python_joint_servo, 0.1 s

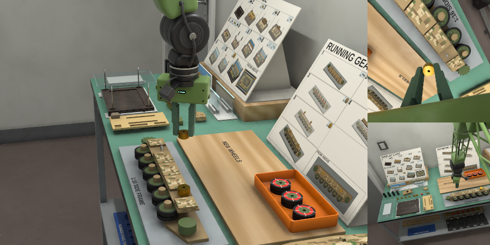R joints -3 59 104 0 17 -60, 853 35 89, 0 0 -100, -89 45 0, 24. Torso joints 858. Base. Camera 559 -1020 580, 25 89 -39, 96 -27 0
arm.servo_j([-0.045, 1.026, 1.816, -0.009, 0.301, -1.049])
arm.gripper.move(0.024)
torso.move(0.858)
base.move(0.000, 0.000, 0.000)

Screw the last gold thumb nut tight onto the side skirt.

arm.servo_j([-0.053, 1.019, 1.855, -0.011, 0.269, -1.187])
arm.gripper.move(0.000)
